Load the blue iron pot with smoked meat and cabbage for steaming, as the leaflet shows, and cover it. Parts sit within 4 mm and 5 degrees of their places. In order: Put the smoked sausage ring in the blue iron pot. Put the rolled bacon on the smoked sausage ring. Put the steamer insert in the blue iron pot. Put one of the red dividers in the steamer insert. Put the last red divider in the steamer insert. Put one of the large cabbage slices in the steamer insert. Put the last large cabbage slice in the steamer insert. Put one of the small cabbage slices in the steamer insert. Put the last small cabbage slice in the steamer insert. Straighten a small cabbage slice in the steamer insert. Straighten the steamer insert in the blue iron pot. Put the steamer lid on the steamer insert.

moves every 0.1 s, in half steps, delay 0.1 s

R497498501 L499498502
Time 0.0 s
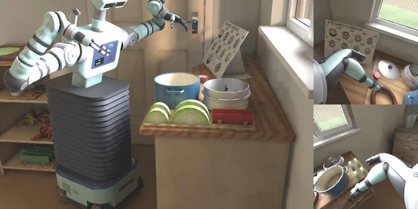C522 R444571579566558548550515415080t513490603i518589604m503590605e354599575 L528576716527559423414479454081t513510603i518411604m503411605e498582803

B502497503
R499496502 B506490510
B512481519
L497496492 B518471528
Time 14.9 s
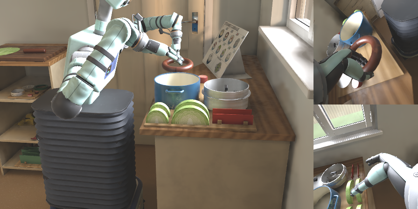C522 R507571536539558572581515443080t513490603i518589604m503590605e424597496 L520611690497597523488477597023t513478604i517443606m504441606e475577758

L495476419e582530460
L493490404
L489494398
L490494397
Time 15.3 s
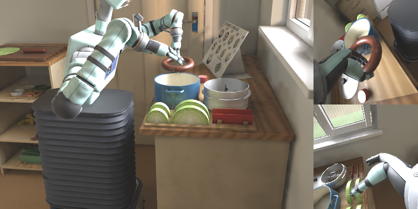C522 R508571536539558572581515443080t513490603i518589604m503590605e425597496 L519608672497597524488476596023t513478604i517442606m504441606e491580750

L491496395
L491496395
L489496398e566516409
L490496405
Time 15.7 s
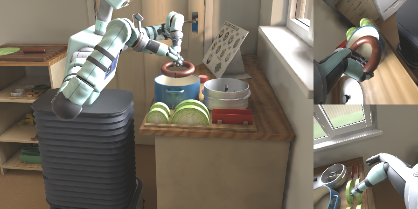C522 R507571536539558572581515443080t513490603i518589604m503590605e424597496 L517608649497597524488476596023t513478604i517442606m504441606e509582732

L494496427
L495496454
L497496479
hold
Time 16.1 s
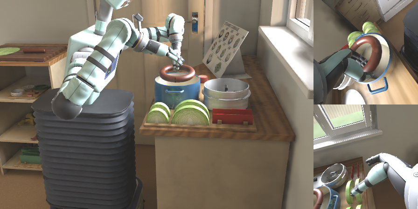C522 R507571536539558572581515443080t513490603i518589604m503590605e424597496 L516608634497597524488476596023t513478604i517442606m504441606e518583716

hold
hold
L496504498
L497514497
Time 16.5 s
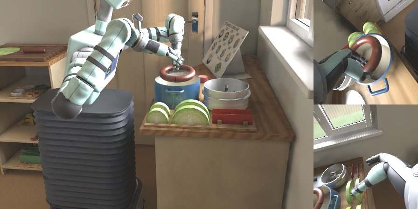C522 R507571536539558572581515444080t513490603i518589604m503590605e424597496 L516608634497597523488477597023t513478604i517442606m504441606e518583716

L497530497
L497542497
L499550497
L499552497
